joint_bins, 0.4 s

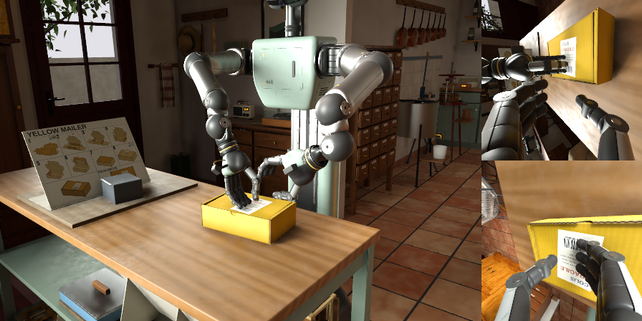R joints 91 -7 -118 62 -38 24 -106, 559 198 107, -7 46 -89, 11 -88 -46, 29, tips 0 -16 145, 23 32 150, 0 31 150, -23 30 150. L joints 87 45 -110 48 -69 69 1, 601 313 184, -6 -82 -57, 7 56 -82, 44, tips 0 32 145, 23 -30 147, 0 -30 147, -23 -31 146. Torso joints 820. Base. Camera 1406 925 510, -72 -65 -25, -66 75 -3

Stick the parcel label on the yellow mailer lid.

117 118 120 105 132 136 121 31 128 128 128 128 118 126 128 117 126 128 119 127 144 122 91 117 136 159 128 101 128 128 128 128 128 128 128 128 128 128 128 128 128 128 128 128
